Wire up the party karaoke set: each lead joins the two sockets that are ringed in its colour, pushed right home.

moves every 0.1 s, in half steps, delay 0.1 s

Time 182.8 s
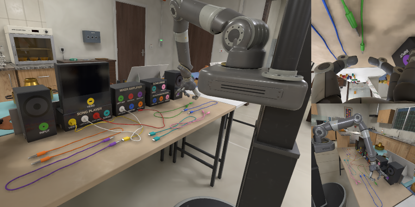C519 R572597571531587539431492572027t500474658i530625657m500524660r470623659e530458489

hold
R500500498500500498500
hold
hold
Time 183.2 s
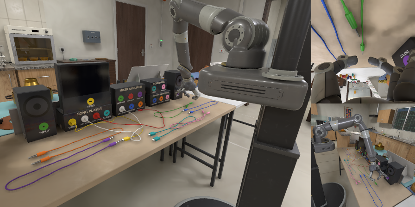C519 R572598571532586540431492572027t500474658i530625657m500524660r470623659e529459489

hold
hold
R498512498500498502500
R494526498500494502500
R494538498502494500500
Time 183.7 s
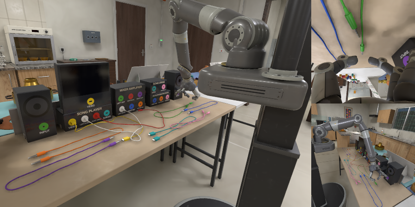C519 R571599571531586540431492572027t500474658i530625657m500524660r470623659e530460489

R494546498502494500500
R496540498
R500528500
R500518500
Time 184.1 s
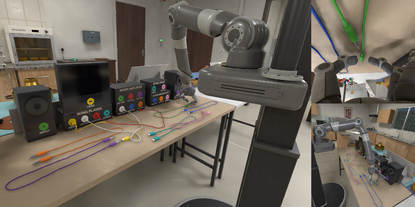C519 R570608571529586541428491569027t500474658i530625657m500524660r470623659e528467491

R500512498
R498510498
Rt500503501m500495500r500502498
R496508498500500502500
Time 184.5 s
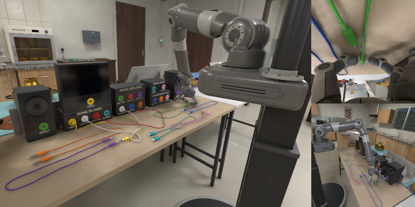C519 R571610571529586542428491569026t500475656i530625657m500524660r470623659e528469491

Rt500503502m500495500
R496508500t500502502m500495500
Rt500502502m500495500
Rt500497502m500495500
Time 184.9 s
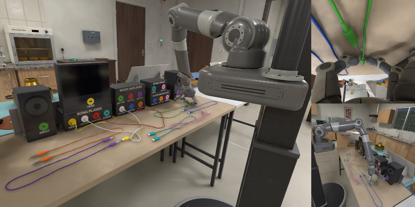C519 R571610571529586541428491569017t500478656i530625657m500518660r470622660e528469491

Rm500495500
Rm500495500
Rm500495500
Rm500495500
